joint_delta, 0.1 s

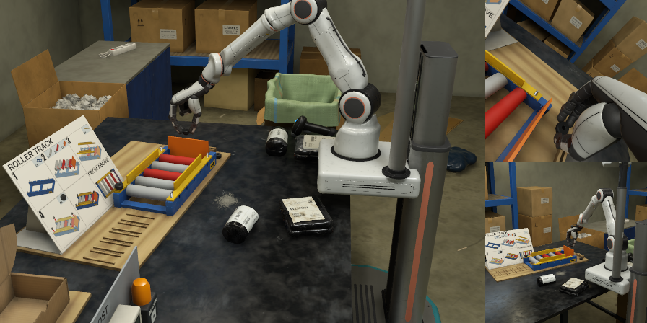R joints 21 27 103 29 18 -49, 697 -181 130, 0 0 -100, 99 -11 0, 21, tips 22 45 176, 34 86 178, 9 87 178, -14 59 81, -31 59 73. Torso joints 521. Base. Camera 206 1901 977, 12 -90 -42, -99 -13 0

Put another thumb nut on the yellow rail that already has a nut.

R461499474298502761486t500514496i499495499m500493497r499501500l501500500 B500500500
